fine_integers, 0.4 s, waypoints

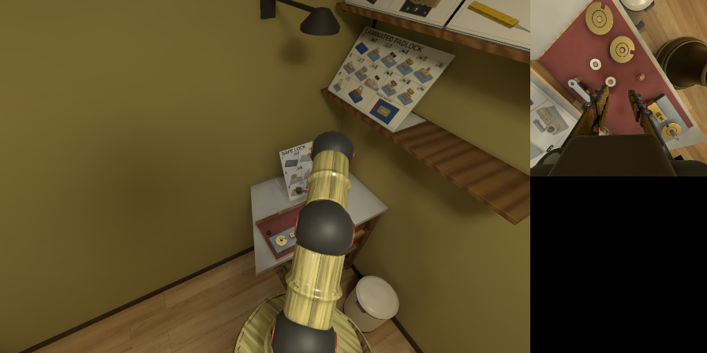R 305 -577 84, 0 1 -100, -51 86 1, 40. Base. Camera 27 121 1084, 45 -54 -71, -77 -64 0
30483,-57723,8416,8231,-30306,-159,4016,0,0,0

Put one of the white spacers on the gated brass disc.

29976,-60233,5816,8107,-30373,-69,4016,19,-16,9
